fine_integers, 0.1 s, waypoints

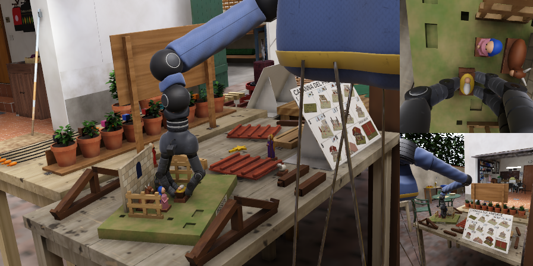R 599 70 62, 4 2 -100, 86 50 4, 20, tips 0 -21 176, 15 22 178, -15 22 178. Base. Camera -355 817 554, 73 -64 -26, -67 -73 -9
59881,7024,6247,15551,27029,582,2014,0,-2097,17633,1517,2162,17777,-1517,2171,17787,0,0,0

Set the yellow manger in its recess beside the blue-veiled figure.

59878,7024,5930,15361,27111,610,551,0,-740,17125,1517,1056,17427,-1517,1069,17439,-24,39,2
